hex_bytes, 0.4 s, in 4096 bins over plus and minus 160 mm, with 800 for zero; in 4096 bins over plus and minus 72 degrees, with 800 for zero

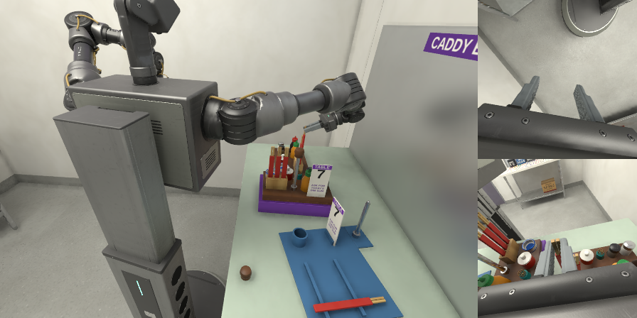R 314 422 977, -90 42 8, 9 1 100, 12. L -369 346 1050, 0 100 0, -75 0 -67, 60. Base. Camera 1507, 0 51 86, 100 0 0

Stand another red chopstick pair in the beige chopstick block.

78F7FF835800800800FFF80080080080080080074D800800800
